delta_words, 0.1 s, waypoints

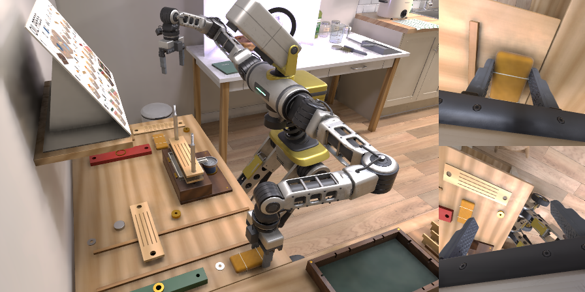R -191 484 1325, 0 100 0, 53 0 85, 110. L 125 724 547, 0 100 0, 37 0 -93, 52. Base. Camera 1539, 1 56 83, 100 -2 0

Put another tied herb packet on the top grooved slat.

R right 0 ccw 1 L up 20 away 10 cw 1 close 4 B500500500
